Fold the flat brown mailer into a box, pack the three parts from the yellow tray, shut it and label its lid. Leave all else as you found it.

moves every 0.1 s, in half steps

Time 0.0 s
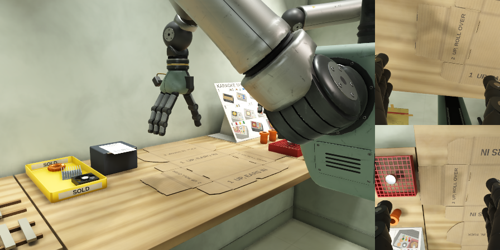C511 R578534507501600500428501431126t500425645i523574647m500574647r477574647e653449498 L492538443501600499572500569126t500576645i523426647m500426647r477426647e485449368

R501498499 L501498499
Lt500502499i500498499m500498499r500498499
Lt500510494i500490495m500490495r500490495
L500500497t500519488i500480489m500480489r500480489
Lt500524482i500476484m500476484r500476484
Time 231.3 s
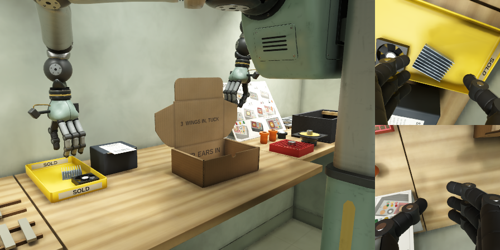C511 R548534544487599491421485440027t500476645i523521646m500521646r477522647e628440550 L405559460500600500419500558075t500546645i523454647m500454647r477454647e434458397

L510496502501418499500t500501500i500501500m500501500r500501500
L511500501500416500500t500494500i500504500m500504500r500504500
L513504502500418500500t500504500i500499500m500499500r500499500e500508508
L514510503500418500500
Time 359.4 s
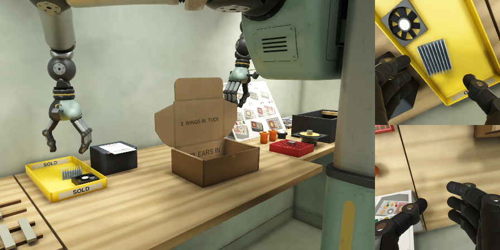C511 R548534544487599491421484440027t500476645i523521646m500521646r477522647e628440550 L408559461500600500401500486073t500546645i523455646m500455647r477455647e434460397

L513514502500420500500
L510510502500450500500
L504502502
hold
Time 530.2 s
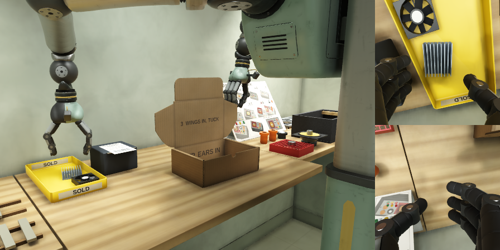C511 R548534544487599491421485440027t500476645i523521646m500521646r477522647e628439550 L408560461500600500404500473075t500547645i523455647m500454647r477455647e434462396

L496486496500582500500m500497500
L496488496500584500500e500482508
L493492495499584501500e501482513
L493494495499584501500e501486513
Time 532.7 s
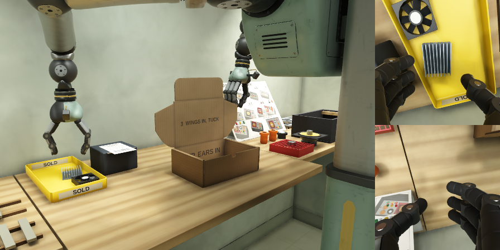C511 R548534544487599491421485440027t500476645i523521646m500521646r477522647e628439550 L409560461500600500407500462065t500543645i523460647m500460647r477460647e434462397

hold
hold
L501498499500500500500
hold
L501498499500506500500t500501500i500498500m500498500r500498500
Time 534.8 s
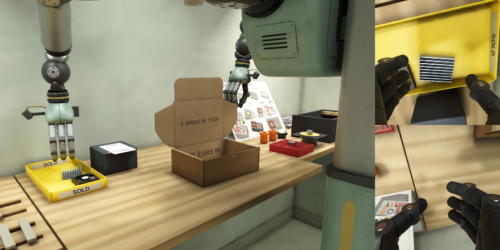C511 R548534544487599491421485440027t500476645i523521646m500521646r477522647e628439550 L404561459500600500457500590080t500549645i523452647m500452647r477452647e434456398

L506492500500464500500t500495500i500505500m500505500r500505500
L508488500500432500500
L508486500500416500500t500501500i500500499m500501500r500500499
L510488502501414499500t500492499i500503500m500504500r500503500
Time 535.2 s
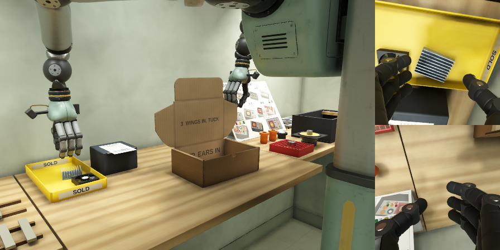C511 R548534544487599491421485440027t500476645i523521646m500521646r477522647e628439550 L405559459500600500424500565072t500546645i523456647m500456647r477456647e434457397

L510492502501414499500t500502500i500501500m500501500r500501500e503504500
L510496502500416500500t500498499i500502500r500502500
L511498503500414500500t500501500
L513504502500412500500
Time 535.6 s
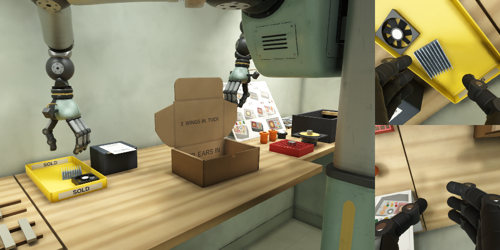C511 R548534544487599491421485440027t500476645i523521646m500521646r477522647e628439550 L407558460500600500400500506070t500544645i523457646m500457647r477457646e434459396

L513510502500414500500
L513514502500420500500e501512510
L508510500501450499500e500506508
Le500500506
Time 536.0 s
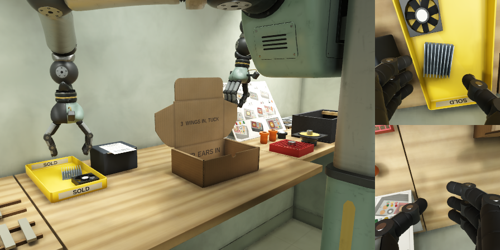C511 R548534544487599491421485440027t500476645i523521646m500521646r477522647e628439550 L409561461500600500411500455070t500545645i523457646m500457647r477457646e434462397

hold
L501496499500500500500
hold
L501498499500506500500t500502500i500498500m500498500r500498500
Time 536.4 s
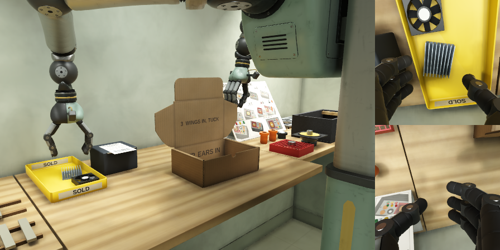C511 R548534544487599491421485440027t500476645i523521646m500521646r477522647e628439550 L409561461500600500411500453070t500545645i523457646m500457647r477457646e434461397

L500492497499536501500t500505500i500495500m500495500r500495500
L496486496499568501500t500505500m500495500
L494486497500584500500i500496500m500496500r500496500
L493490495500586500500
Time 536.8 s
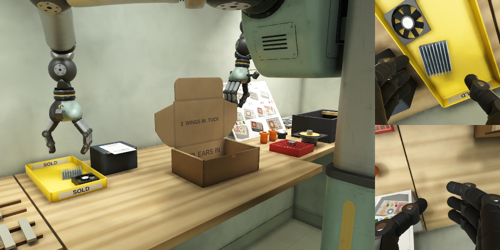C511 R548534544487599491421485440027t500476645i523521646m500521646r477522647e628439550 L408559460500600500400500493078t500549645i523453646m500453647r477453646e434459397

L495492494500586500500
L493494495501586501500t500501500e500482506
L493498495501586501500
L493504495499586501500
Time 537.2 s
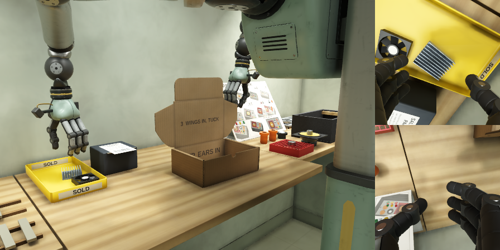C511 R548534544487599491421485440027t500476645i523521646m500521646r477522647e628440550 L406558460500600500412500548080t500549645i523452646m500452647r477452646e434456397

L490510495499586501500
L490514495500580500500
L496508496500550500500
L500502497
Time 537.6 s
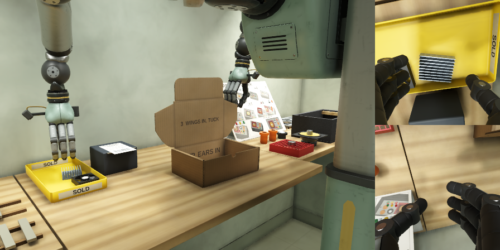C511 R548534544487599491421485440027t500476645i523521646m500521646r477522647e628439550 L404561459501600500456500590080t500550645i523452646m500452647r477452646e434455399

L501498499
hold
L501496499500494500500t500498500i500502500m500502500r500502500
L506492500500466500500t500497500m500501500
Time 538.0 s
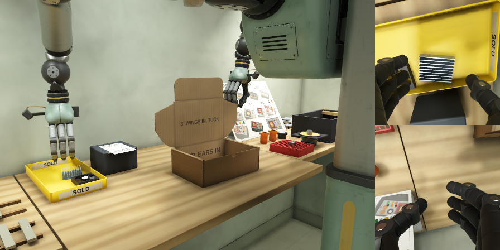C511 R548534544487599491421485440027t500476645i523521646m500521646r477522647e628439550 L404561459500600500455500589080t500550645i523452646m500452647r477452646e434455399

L508488500500434500500t500489500i500506500m500505500r500506500
L511488501500420500500t500498500i500502500m500502500r500502500
L510488502500416500500t500494500i500504500m500504500r500504500e499506501
Re494498503 L510492502500416500500t500503500i500499500m500499500r500499500e500504500
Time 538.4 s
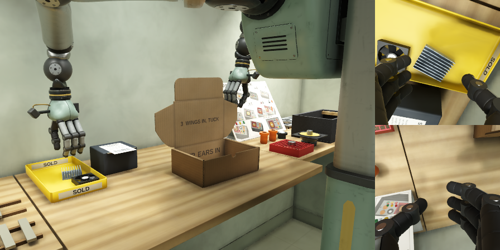C511 R548534544487599491421485440027t500476645i523521646m500521646r477522647e628440550 L405559459500600500415500553071t500544645i523456646m500455647r477456646e434457397

L511494503501416499500m500499500e500506503
L511500503501418499500m500499500e498514504
L513506502500416500500e500518506
L514510503500414500500
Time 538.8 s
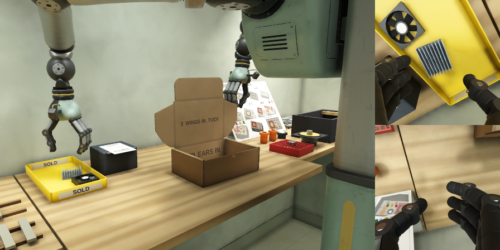C511 R548534544487599491421485440027t500476645i523521646m500521646r477522647e628439550 L408559460500600500400500493074t500546645i523455646m500455647r477455646e434459397

L514512503500422500500
L510510499500452500500
hold
hold
